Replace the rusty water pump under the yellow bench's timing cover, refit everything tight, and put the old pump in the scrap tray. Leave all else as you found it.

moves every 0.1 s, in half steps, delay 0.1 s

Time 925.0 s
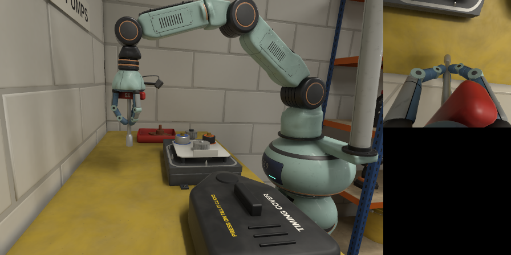C512 R455538413500600502494502400006t500489645i510505645m490505646e534450436

R502606501502428501500t498517490
R502580501500446500500t498517490
R502550501499470502500t498517490
R502526501t498517490
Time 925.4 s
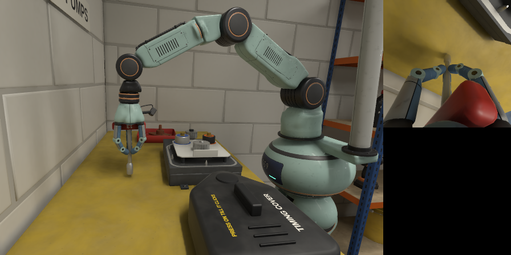C512 R455557413500600502535502406006t500489645i510505645m490505646e530456435

R502508501t498517490
R502504501t498517490
Rt498517490m520486485
R500504500501500498500t498517490
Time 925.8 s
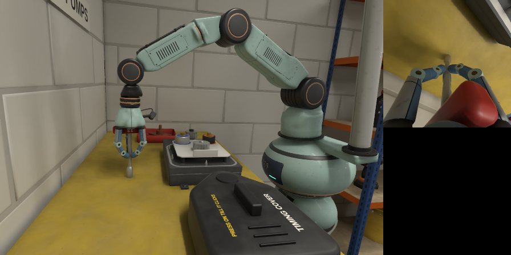C512 R455558413499600502535502406006t500489645i510505645m490505646e530456435

Rt498517490
Rt498517490
Rt498513493i485494491m516489489
Rt499504498i495498498m506496497
R502502501t500499500i501501500m499500500
Rt500497500i503502500m497501500
R502500501
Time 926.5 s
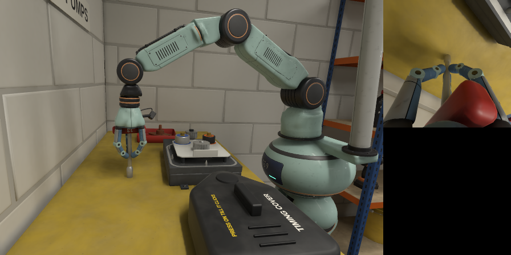C512 R455558413499600502536502407010t500487646i512506646m489506646e530456435

hold
R500498500
hold
hold
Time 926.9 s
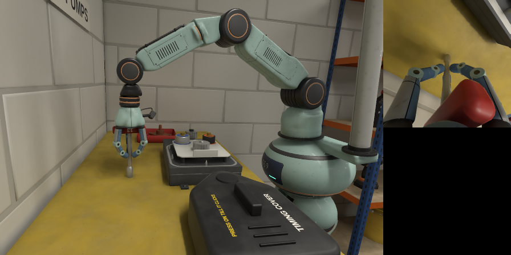C512 R455557413499600502535502406013t500486646i513507645m487506646e530456435

hold
Rt500485501i512507501m488508501
Rt500473501i522513501m477514501
Rt500464501i531518501m469519501
Rt500462500i534520500m465520500
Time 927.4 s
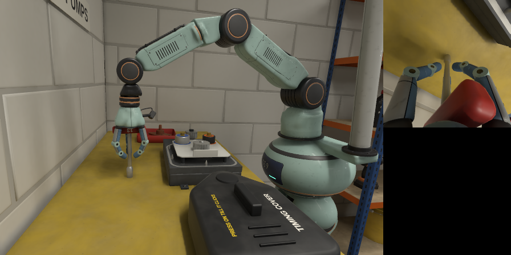C512 R455557413499600502535502406046t500467647i526515647m474515647e530456435

Rt500461499i535521499m465520499
Rt500470500i530517500m470517499
Ri519511499
Rt500492499
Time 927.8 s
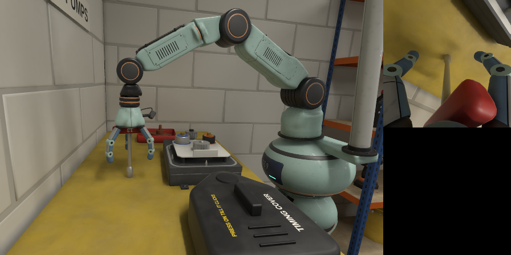C512 R455557413499600502535502406138t500423647i567538647m433538648e530456435

hold
Rt500501500i498499500m502499500
R500482500t500516500i490494500m511494500
R500458500t500514500i490494500
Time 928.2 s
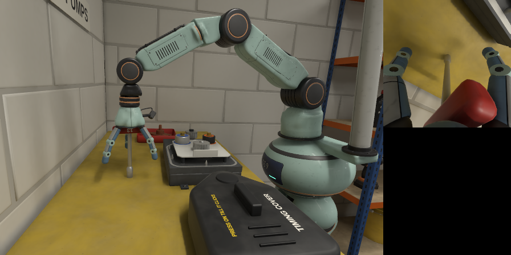C512 R455557413500600502535502406142t500420647i569540647m430540647e530456435

R500432500i491495499m509495499
R502414501t500505499i491495499m508495499
R500408500503500502500i490495500m509495500
R501412498511500505500t500504500i489494500m510494500
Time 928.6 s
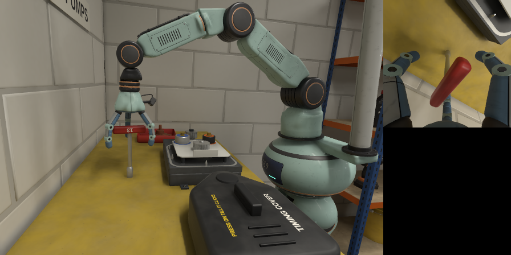C512 R455541413499600502535503406115t500434647i556532646m443533647e534449436

R502430497528498509500t500505500i489494500m510494500
R505452493545498516500t500507500i490494500m510494500
R505474486553498522500t500508500i490494500m510494500
R508486478556498524500t500509500i490494500m510494500
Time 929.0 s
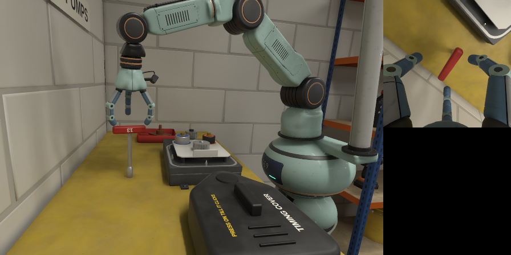C512 R455527413489596526535528411092t500441647i544526647m455526647e539446429

R513502470556498524500t500509500i490494500m510494500
R515514464555498523500t500509500i495497500m510495500
R515520464555498523500t500509500i496497500m505498500
R514526469555500523500t500512500i497498500m504498500
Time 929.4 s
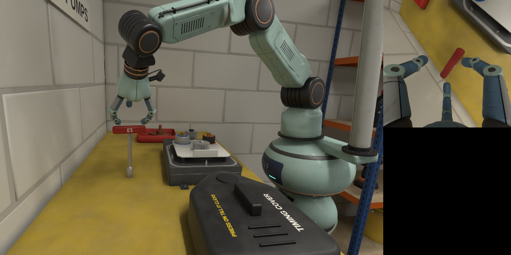C512 R457527407473574561528567431069t500452647i534520647m466519647e541454414

R511532474555500523500t500501500i498499500
R508536481556500521500t500506499i490494498m510494498
R505540489556498521500t500505500i499499500m501499500
R503546495556498521500t500509499i492495498m508495498
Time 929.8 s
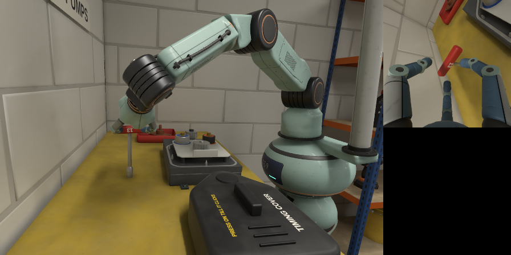C512 R459532403463538585514593465055t500459646i529517646m472516646e539473401

R503544499550500520500t500503501i503502501m496502501
R502538501542500517500
R502524501528500509500m495503501
R501512503
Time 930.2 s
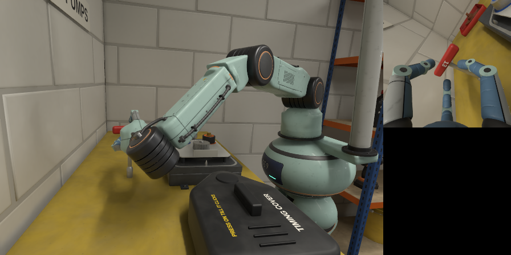C512 R459540402460502592501600498054t500464647i530517647m470517647e538493396

hold
hold
R500502500
hold
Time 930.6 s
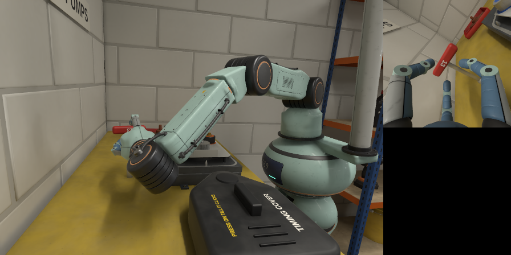C512 R459540402460500592500600500056t500464647i531518647m469518647e537494396

R498500503
R491500513500502500500
R485500521500504500500
R484500528
R486500531
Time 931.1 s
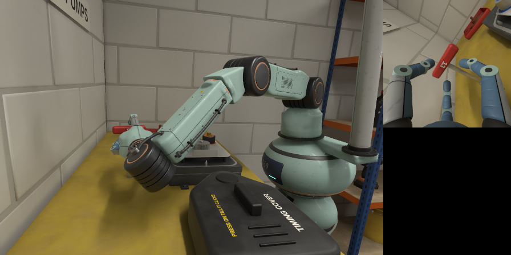C512 R457540406461500592501600500056t500464647i531518647m469518647e536494398

R487500530
R489500524
R494498513
hold
